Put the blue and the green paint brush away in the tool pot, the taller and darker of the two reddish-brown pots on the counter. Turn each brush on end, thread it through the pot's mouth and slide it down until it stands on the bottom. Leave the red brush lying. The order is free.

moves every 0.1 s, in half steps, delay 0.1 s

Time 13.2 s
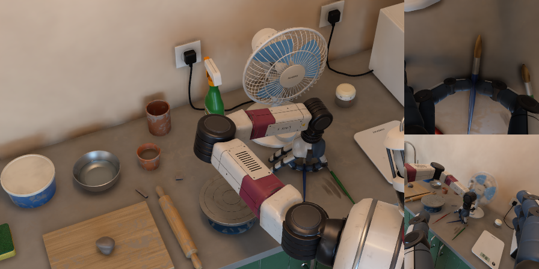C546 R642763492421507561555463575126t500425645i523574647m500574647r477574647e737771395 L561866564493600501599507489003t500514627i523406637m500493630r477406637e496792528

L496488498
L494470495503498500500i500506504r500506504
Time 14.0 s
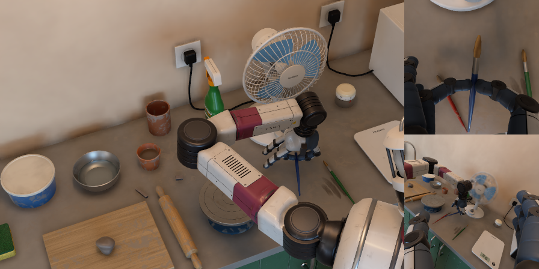C546 R642763492421507561555463575126t500425645i523574647m500574647r477574647e737771395 L550844559491598519600508504003t500514628i523417643m500493631r477417643e481785515

L425422495528478504500
L418428503528478506500
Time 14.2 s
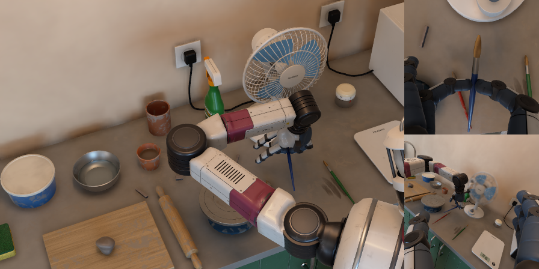C546 R642763492421507561555463575126t500425645i523574647m500574647r477574647e737771395 L545837558489596526599508511003t500514628i523417643m500493631r477417643e478785512

L415434511527478509500
L411438516529476511500
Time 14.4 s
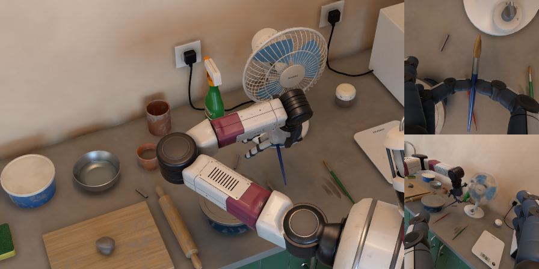C546 R642763492421507561555463575126t500425645i523574647m500574647r477574647e737771395 L534828559484592537597508522003t500514628i523417643m500493631r477417643e471786502

L407446524529476511500
L405454528529478511500
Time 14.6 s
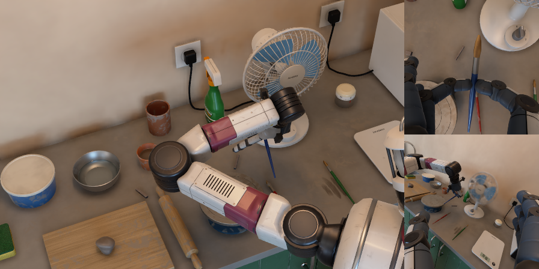C546 R642763492421507561555463575126t500425645i523574647m500574647r477574647e737771395 L524821561478587545595509531003t500514628i523417643m500493631r477417643e468788497

L405462534529478511500
L404466539529478511500
